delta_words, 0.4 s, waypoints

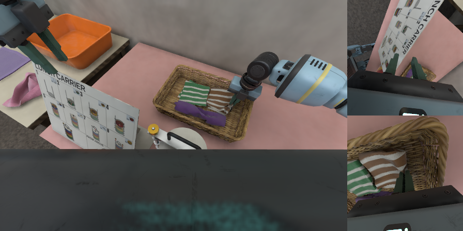R 272 510 364, -7 100 4, 90 8 -44, 3. L -276 213 267, -1 100 0, 16 0 99, 35. Base. Head 0 60. Camera 1355, 0 87 50, 100 0 0

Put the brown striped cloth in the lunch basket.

R right 2 down 3 tipaway 0 open 1 L right 0 B500500500
